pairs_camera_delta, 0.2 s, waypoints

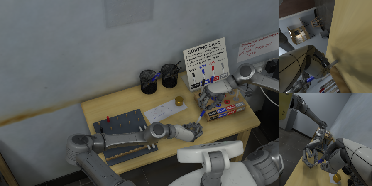R 300 64 1814, -30 72 62, -93 -8 -35, 13, tips 16 34 134, 24 59 132, 6 68 136, -11 43 71. L 256 150 1872, 53 -43 73, -80 -54 26, 4, tips 17 -41 133, 26 -62 135, 7 -62 135, -11 -39 65. Base. Camera 1602, -3 -63 -77

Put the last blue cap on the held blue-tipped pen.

R: position x=+7 y=+0 z=+1 rotation rx=+0.1 ry=+0.3 rz=-0.4 grip=+11 thumb thumb_x=+0 thumb_y=+0 thumb_z=+0 index index_x=+4 index_y=+23 index_z=+6 middle middle_x=+0 middle_y=+0 middle_z=+0 ring ring_x=+0 ring_y=+0 ring_z=+0 | L: position x=+0 y=+0 z=+0 rotation rx=+0.0 ry=+0.2 rz=-0.1 grip=-4 thumb thumb_x=+2 thumb_y=-27 thumb_z=-12 index index_x=-4 index_y=+14 index_z=-6 middle middle_x=-1 middle_y=+13 middle_z=-6 ring ring_x=+0 ring_y=+0 ring_z=+0 | base forward=+0 left=+0 turn_left=+0.0
